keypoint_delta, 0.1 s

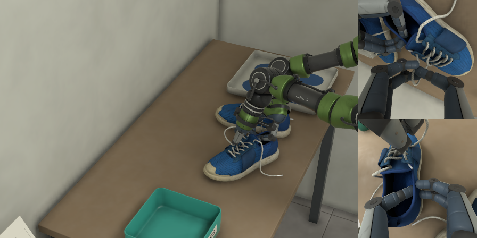R 223 1158 1477, -58 75 -33, -49 0 87, 1, tips 0 -10 128, 12 6 129, -12 9 130. L 174 1105 1439, -13 87 48, -45 38 -81, 0, tips 0 4 129, 12 -5 131, -12 0 129. Base. Camera 1213, -1 59 81, 100 1 0

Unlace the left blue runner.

R503507499496499505500499497t500516489i500490494m500488493 L490476498499501496503498503t500484486i500515490m500510493 B500500500
